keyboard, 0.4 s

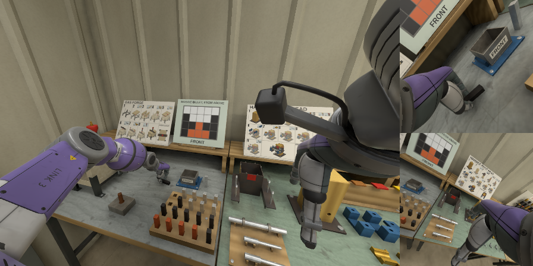R 163 175 162, 0 100 0, 49 0 87, 96, tips 15 -12 123, 21 106 124, 4 106 125, -13 107 122. L -207 502 610, -15 99 7, -47 -1 -88, 6, tips 15 -32 124, 16 -60 125, 6 -45 62, -10 -43 56. Base. Camera 1278, 0 34 94, 100 0 0

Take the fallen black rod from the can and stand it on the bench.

L> a4 w2 k1 q1 l4 z5 thumb 0 2 0 index 0 -4 0
